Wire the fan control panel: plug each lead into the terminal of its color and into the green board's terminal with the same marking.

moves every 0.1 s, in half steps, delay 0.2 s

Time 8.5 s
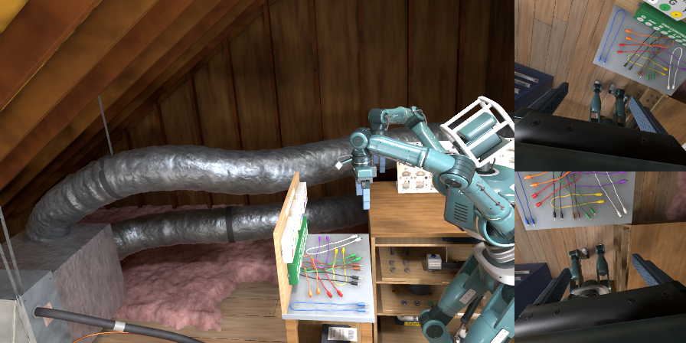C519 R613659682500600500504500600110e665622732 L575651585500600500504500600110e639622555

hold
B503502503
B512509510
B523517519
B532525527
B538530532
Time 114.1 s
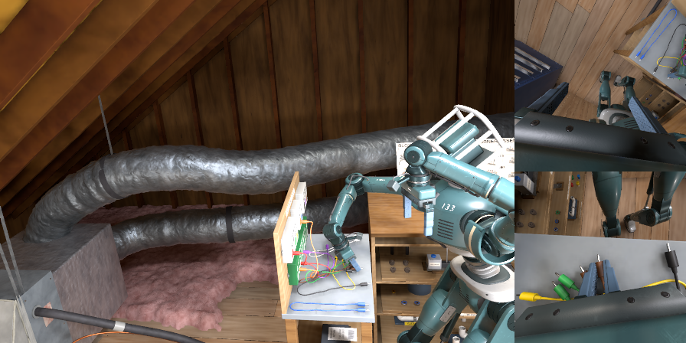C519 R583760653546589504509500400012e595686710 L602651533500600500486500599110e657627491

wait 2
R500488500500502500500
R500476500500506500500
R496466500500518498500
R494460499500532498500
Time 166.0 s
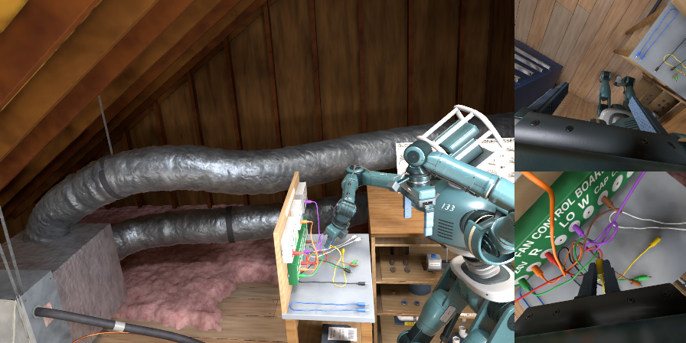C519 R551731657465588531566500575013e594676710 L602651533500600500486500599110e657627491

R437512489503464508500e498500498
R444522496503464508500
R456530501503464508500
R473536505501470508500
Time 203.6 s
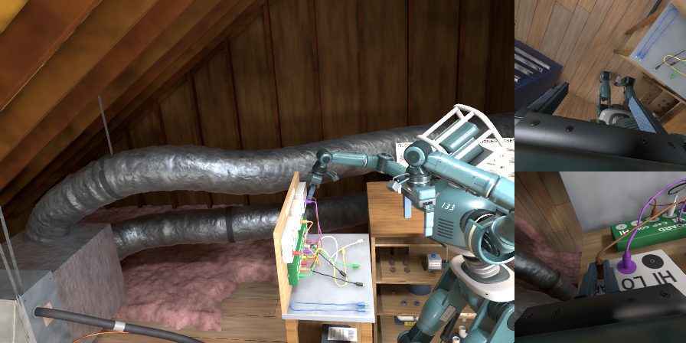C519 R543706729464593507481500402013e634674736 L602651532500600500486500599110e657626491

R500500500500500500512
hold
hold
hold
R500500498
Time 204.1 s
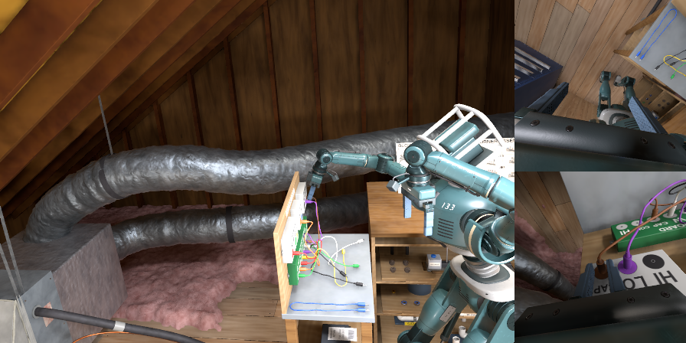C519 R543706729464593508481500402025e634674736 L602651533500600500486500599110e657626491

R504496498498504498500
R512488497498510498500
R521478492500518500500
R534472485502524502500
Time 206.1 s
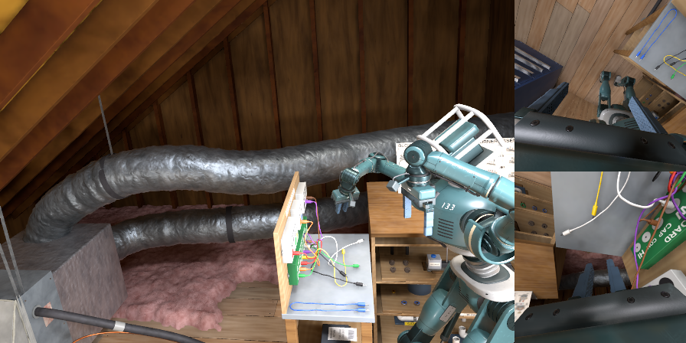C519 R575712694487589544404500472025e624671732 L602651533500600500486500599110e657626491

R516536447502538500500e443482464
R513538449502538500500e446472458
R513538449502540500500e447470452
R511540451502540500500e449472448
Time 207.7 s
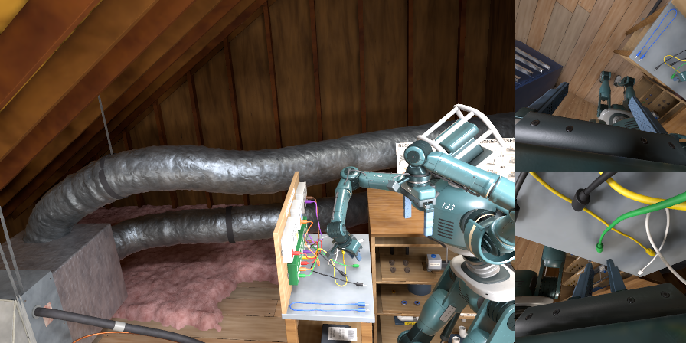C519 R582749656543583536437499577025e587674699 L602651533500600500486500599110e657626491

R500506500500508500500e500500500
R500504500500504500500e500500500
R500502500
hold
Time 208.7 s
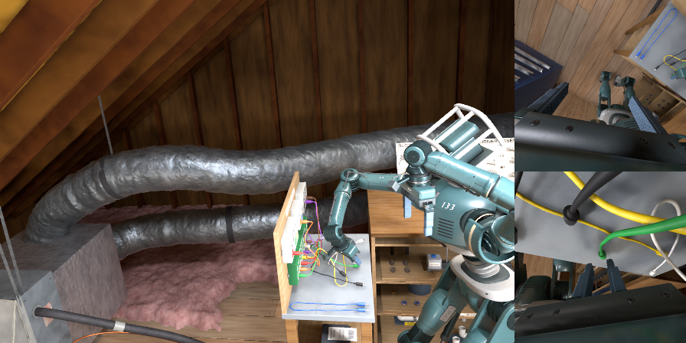C519 R582753655547583530446500584023e586676699 L602651533500600500486500599110e657626491

R495502506483502524500
R495504506485502525500
R495506506488502523500
R498514504491502513500
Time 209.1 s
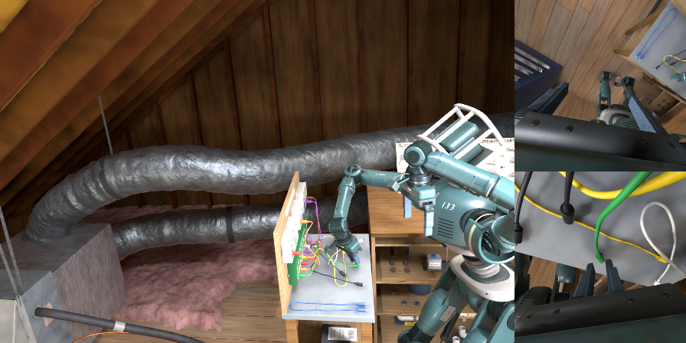C519 R581753657531593519448500585021e592675707 L602651533500600500486500599110e657626491

R500522502
R500522500
R500518500
R500510500
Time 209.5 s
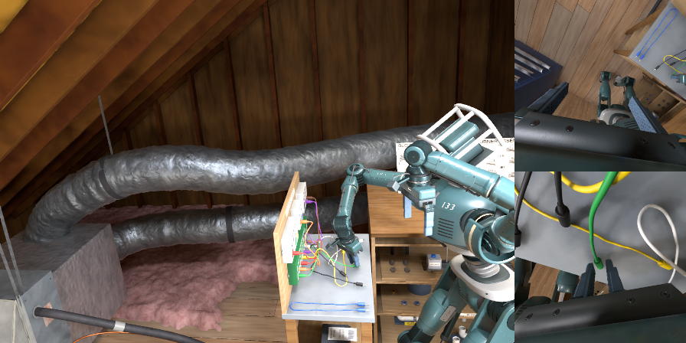C519 R580757657524596514448500586021e596676712 L602651533500600500486500599110e657626491

R500504500
R500502500
R500502500500500500479
hold
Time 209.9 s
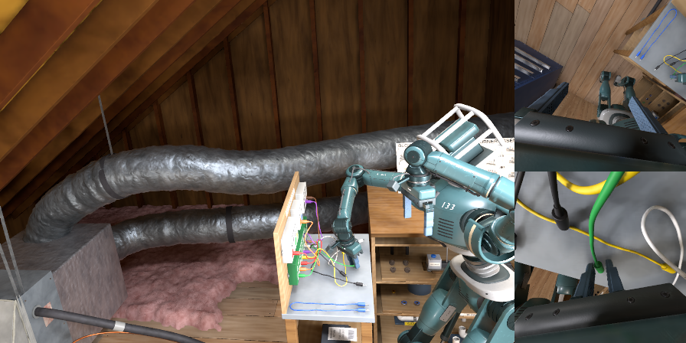C519 R580759657524596514448500586021e596677712 L602651533500600500486500599110e657626491

hold
hold
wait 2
R500488500500498500500
R500474500500494500500
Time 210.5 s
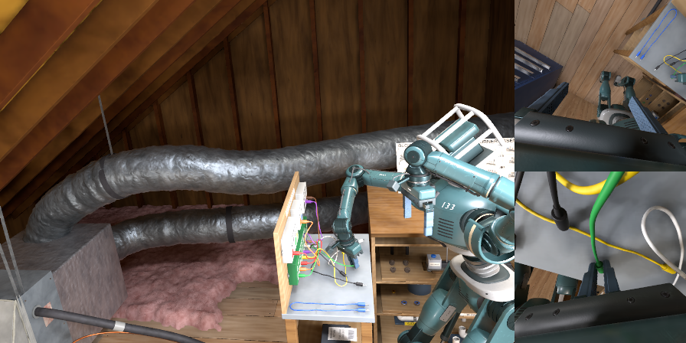C519 R580759657524596514448500586013e596677712 L602651533500600500486500599110e657626491

R498464502502484500500e498478496
R494460501502474500500
R492460501502468498500
R492466501500470498500
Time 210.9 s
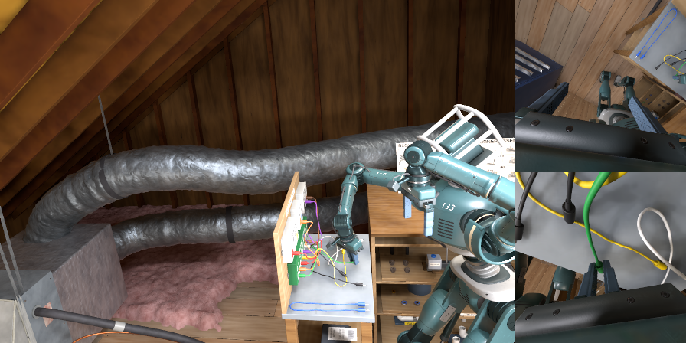C519 R580753657522596517441500581013e596674712 L602652533500600500486500599110e657626491

R496480502500482500500
R498494500500494500500
hold
R500500500
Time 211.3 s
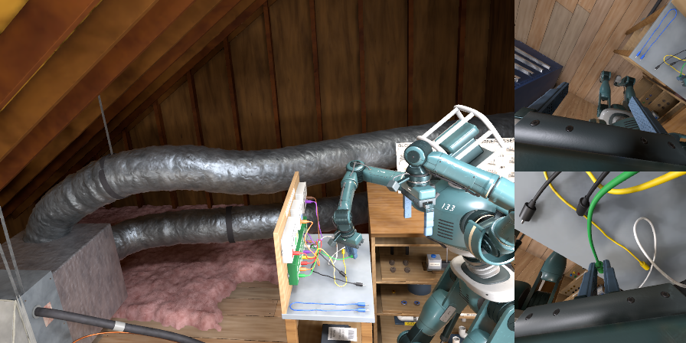C519 R579747658520596521428500570013e595671711 L602651533500600500486500599110e657626491

R500498500
R500490500500492500500
R500480498502484498500
R497466494504474496500
R495456489504466496500
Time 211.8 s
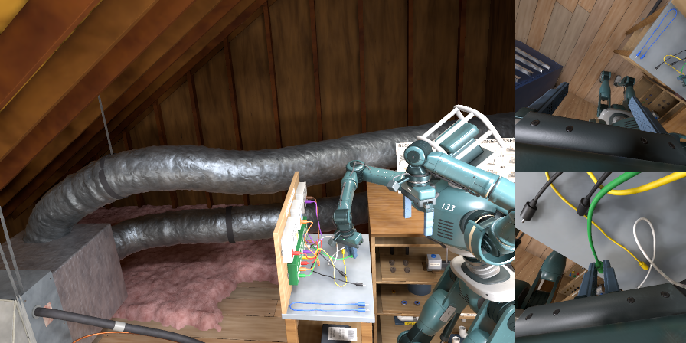C519 R579746657520596521426500568013e595671711 L602651533500600500486500599110e657626491

R491452487504464498500
R488452485504464498500e486470476
R486454482506464497500
R484456480506464499500
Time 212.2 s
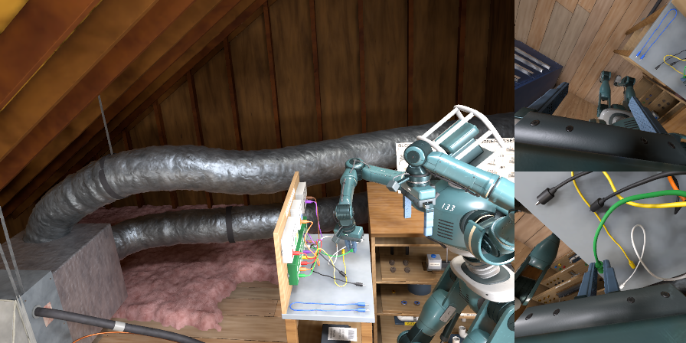C519 R577738655516595528413500549013e593667708 L602651533500600500486500599110e657626491

R482458480504464498500
R478458478504464498500
R476460475506464499500
R475462473506462501500
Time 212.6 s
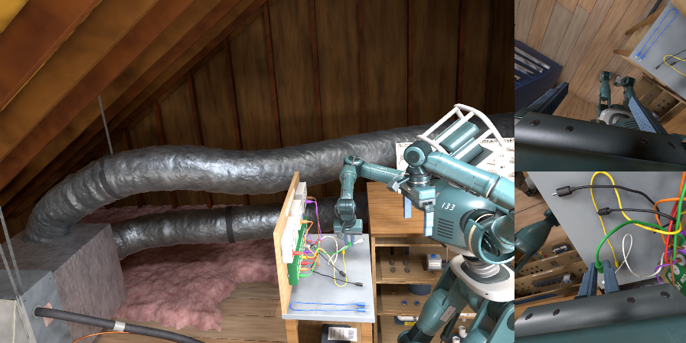C519 R574728651509593535403500524013e590661702 L602651533500600500486500599110e657626491

R472466475506462501500
R470466475506464501500e493472469
R469468473504464502500e498458464
R467472470504464502500e500460466
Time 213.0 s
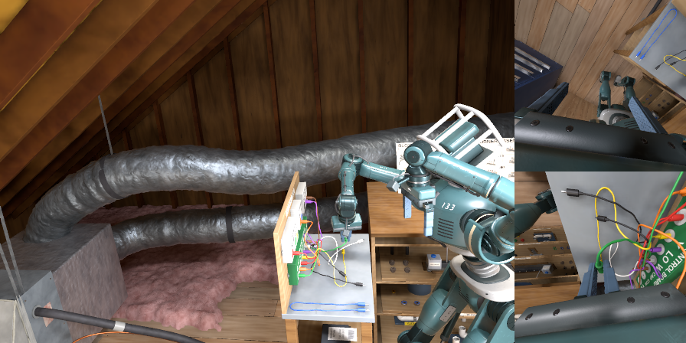C519 R568719646498592540400500495013e587657695 L602651533500600500486500599110e657626491

R467474470506464503500e497474470
R465474470506462503500e495486473
R465476472504462502500e496488477
R463478470504464502500
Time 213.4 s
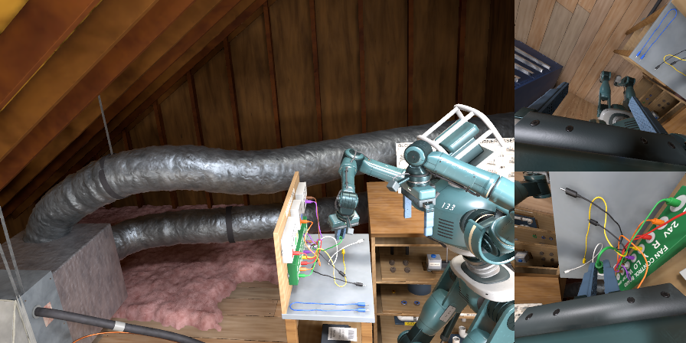C519 R561713640486590542405500469013e587650688 L602651533500600500486500599110e657626491

R461480472504464504500
R461482472504462504500
R459484472504464504500
R457486471504464504500
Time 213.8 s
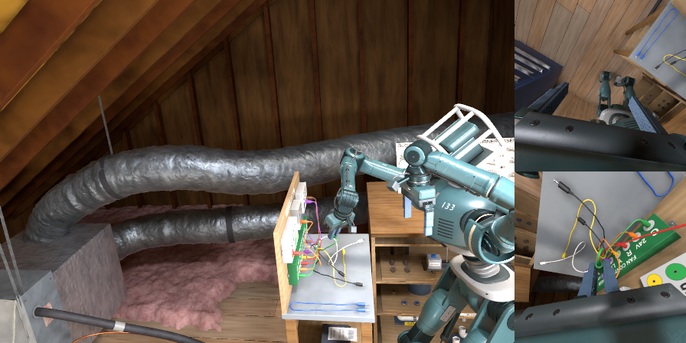C519 R553708634473588539417500444013e586647683 L602651533500600500486500599110e657626491

R457490473504464504500
R456492477503462506500
R452494481501462506500
R452496483502464504500
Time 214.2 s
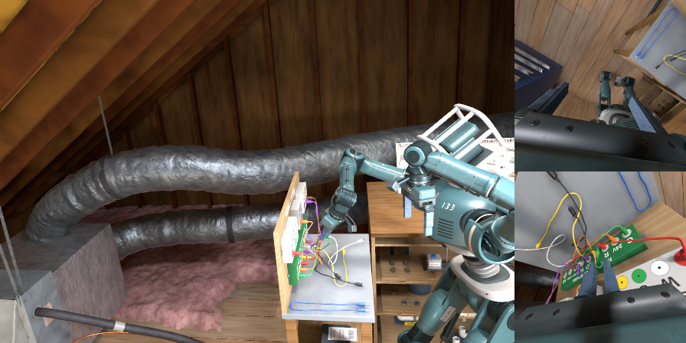C519 R543705628461586533436501423013e585647680 L602651533500600500486500599110e657626491

R453498489501464506500
R456500495501464506500
R464502500501470506500
R474502503502476504500
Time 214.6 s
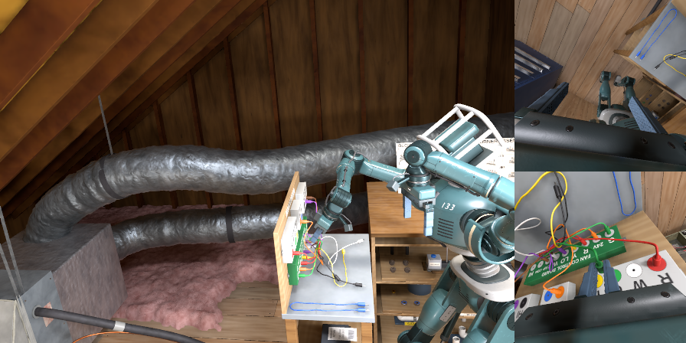C519 R533705624450584522460500408013e585649682 L602651533500600500486500599110e657626491

R484502502500484502500
R490500501500492502500
hold
R498500502500498500500
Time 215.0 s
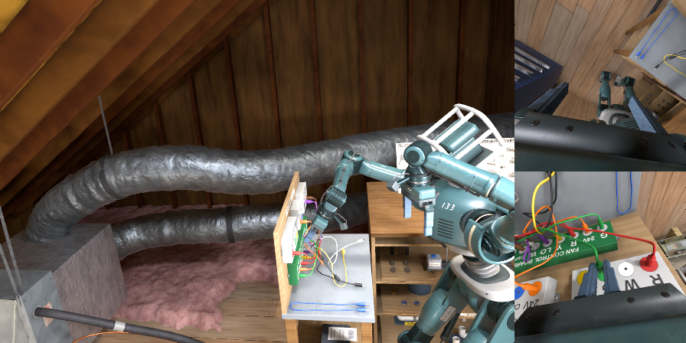C519 R527705624444582513478500403013e585651686 L602651533500600500486500599110e657626491

hold
R500500500
hold
hold
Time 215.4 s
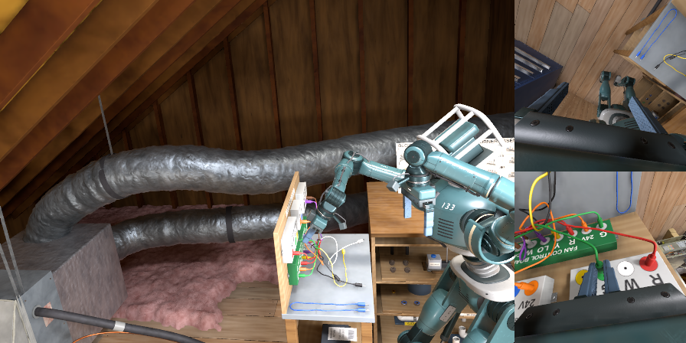C519 R526705625444582512480500402013e585651686 L602651533500600500486500599110e657626491

hold
hold
hold
R500500498
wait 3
R498500500500500502500
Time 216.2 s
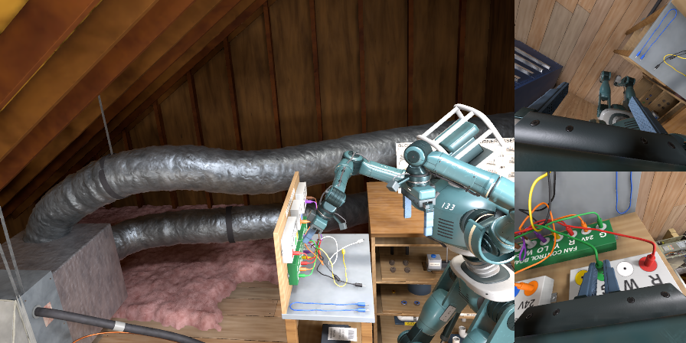C519 R526705625444582512480500402013e585651686 L602651533500600500486500599110e657626491

R494502501500500504500
R492504501500500504500
R490502503
R488500503
R488500503
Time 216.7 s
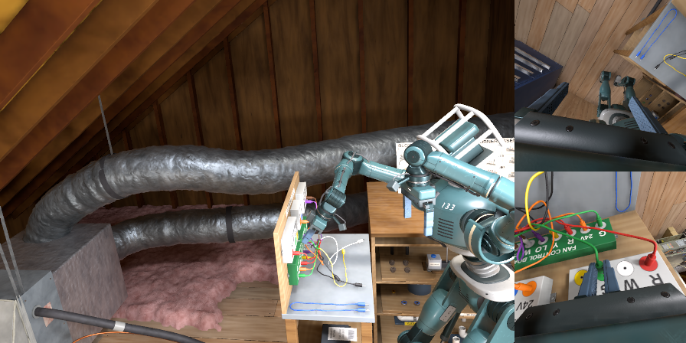C519 R525706625442581512480500402013e585652686 L602651533500600500486500599110e657626491

R488500501
R488500503
R484500502
R482500502
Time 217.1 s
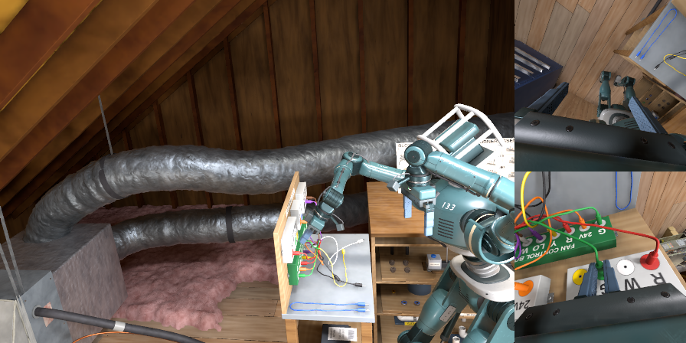C519 R523706625443581512480500402013e585652686 L602651533499600500486500599110e657626491

R481500504
R477500504
R473500505
R473500505
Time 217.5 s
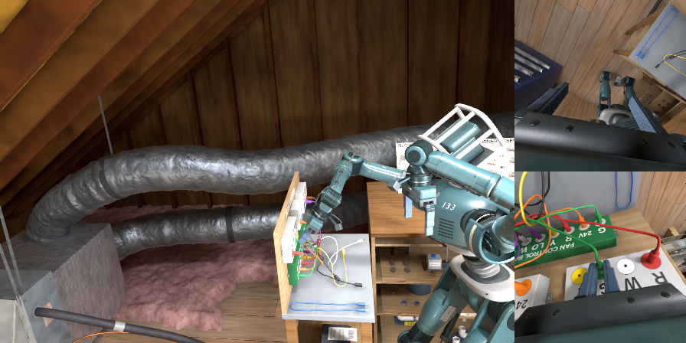C519 R522706625443582512480500402013e585653685 L602651533499600500486500599110e657626491

R473500505
R467500507
R463500506
R494504499500500500500
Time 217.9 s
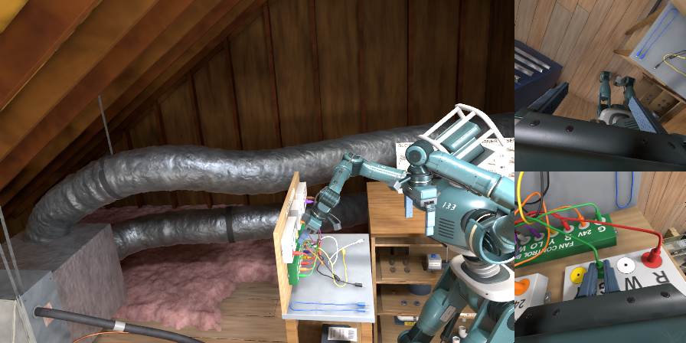C519 R521706626444582512480500402013e584653685 L603651533499600500486500599110e657626491

hold
hold
hold
hold
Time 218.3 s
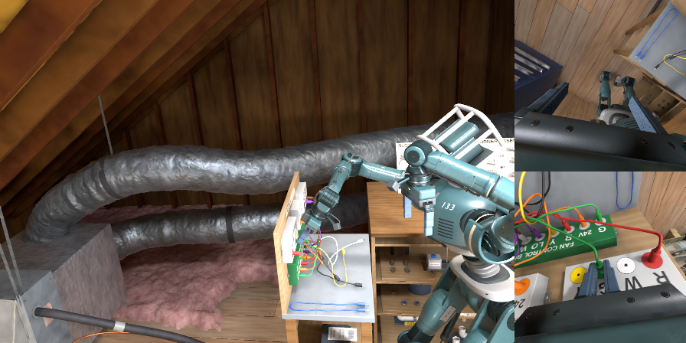C519 R521706626445582512479501402013e584653685 L602651533500600500486500599110e657626491

hold
R496504500
R500504498
hold
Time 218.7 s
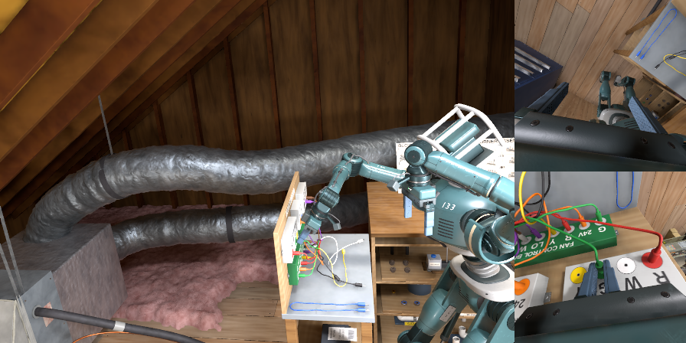C519 R521706626445582512480501402013e584653685 L602651533499600500486500599110e657626491

hold
hold
R500504498500500498512
hold
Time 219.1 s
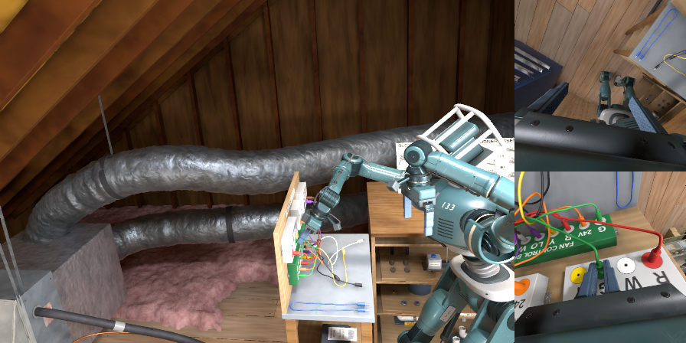C519 R521706626444582512479501402013e584653685 L602651533500600500486500599110e657626491

hold
hold
R502498500500500500503
R504496500498504500500
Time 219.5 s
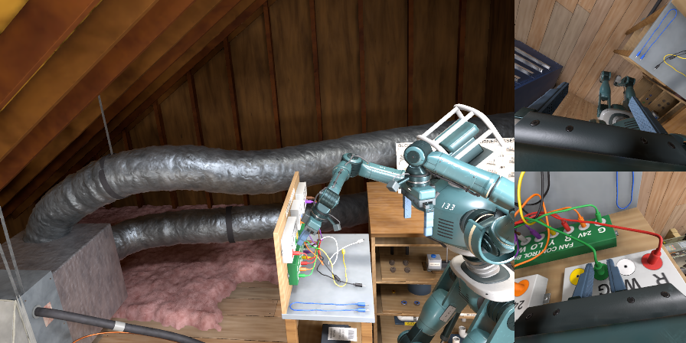C519 R521706625445582513479501402025e584653685 L602651533500600500486500599110e657626491

R508492499498510498500
R514486497498516496500
R513486495498516496500
hold
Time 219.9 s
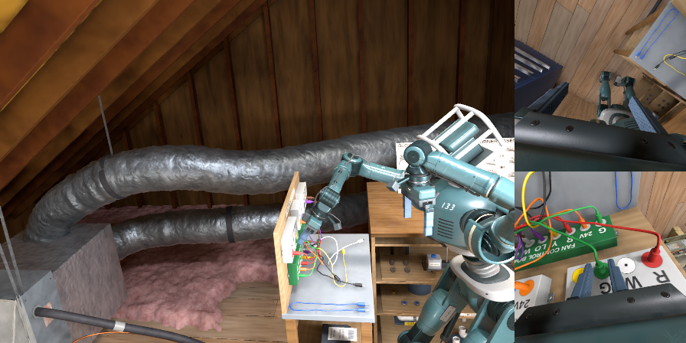C519 R522705625446583514475500403028e584653684 L602651533500600500486500599110e657626491

R502500500
hold
R500500500
R506496499500508498500
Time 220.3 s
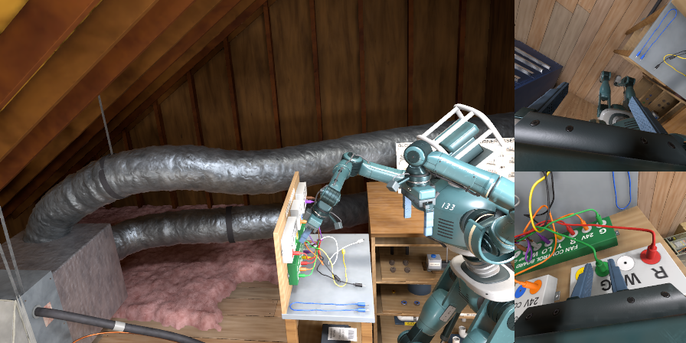C519 R523704625448584517469500405028e584652682 L602651533500600500486500599110e657626491

R519488496499524494500
R527484495497534492500
R531488495495538491500
R533492495495538491500e499486474
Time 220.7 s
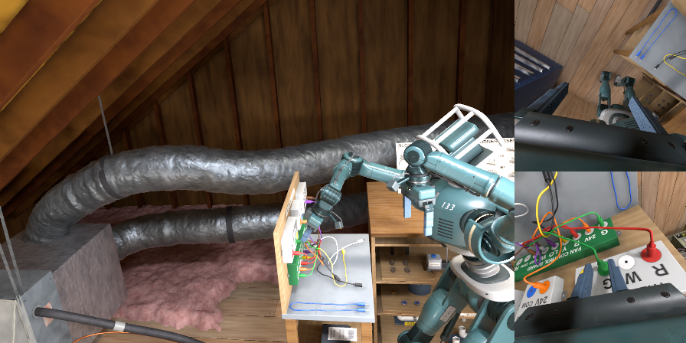C519 R526702624453585522458500409028e584651680 L602651533500600500486500599110e657626491

R535494496495536491500
R534498498495536491500
R534504500495536491500
R534506500493538493500
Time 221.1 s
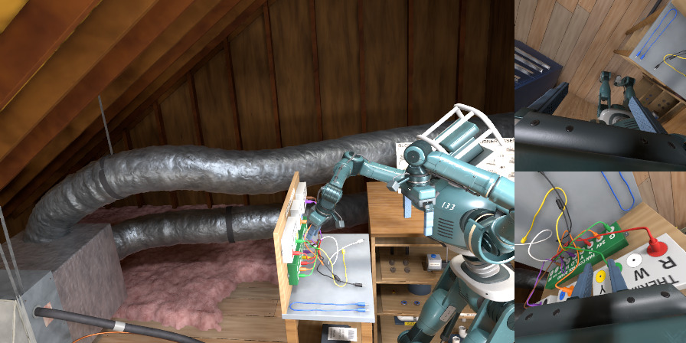C519 R533700623465589530435500424028e583649675 L602651533500600500486500599110e657626491

R532508499493538493500
R532510499493536493500
R532514501492536495500
R530516503490538495500e501504508
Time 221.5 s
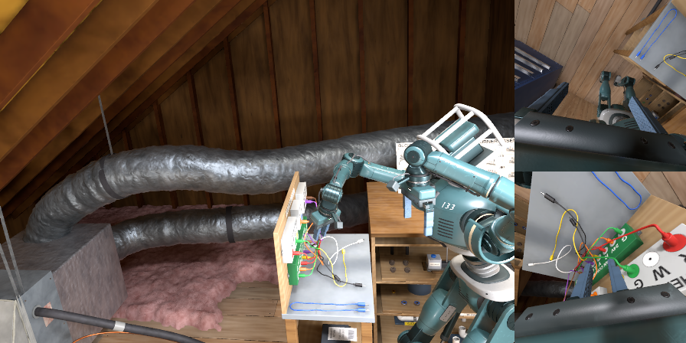C519 R540702623479592533416500446028e583649673 L602651533500600500486500599110e657626491

R528518505490538495500
R526520505490536497500
R526522505492536497500
R524524504492536497500
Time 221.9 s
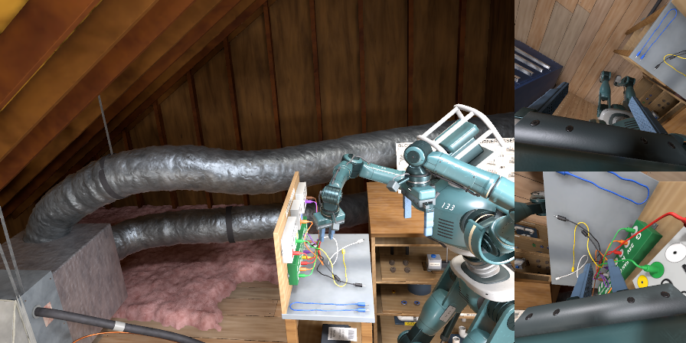C519 R547705624491595531404500471028e582651674 L602651533500600500486500599110e657626491

R521524506490536499500
R519526506490538499500
R519526506490538499500e503508524
R517528508490536501500
